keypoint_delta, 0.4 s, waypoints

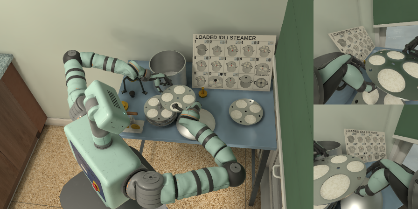R 10 1234 935, -37 79 50, 79 -2 62, 28, tips 13 11 105, 13 67 105, 5 37 62. L -94 1233 1064, 41 79 -46, -77 2 -64, 28, tips 13 -11 104, 13 -68 105, 6 -37 62. Base. Camera 1412, -9 78 62, 99 12 0

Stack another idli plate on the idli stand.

R500500500503499502496499497t500500500i500499500m500500500 L500500499504499504497499498t501500501i499501501m500500499 B494504509
